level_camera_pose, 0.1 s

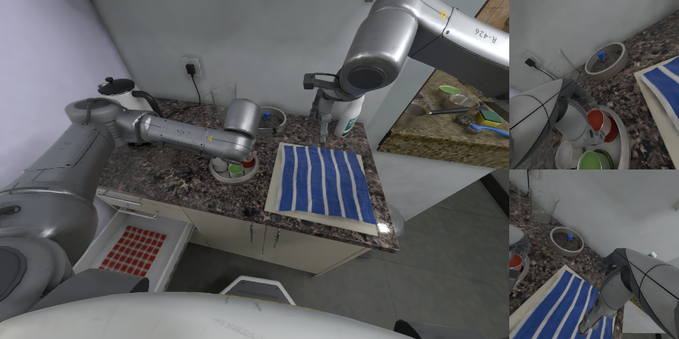R 177 293 399, 0 100 0, 13 0 99, 104, tips 9 -10 133, 25 112 135, 7 113 135, -11 113 131. L -24 433 445, 0 100 0, 12 0 -99, 42, tips 14 -21 134, 25 -78 136, 7 -81 136, -11 -74 131. Base. Camera 1379, 0 77 63, 100 0 0
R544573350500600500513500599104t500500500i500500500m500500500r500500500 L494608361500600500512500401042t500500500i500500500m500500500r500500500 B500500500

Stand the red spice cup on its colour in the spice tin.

L494613361500600500512500401028t502481497i499511498m500507498
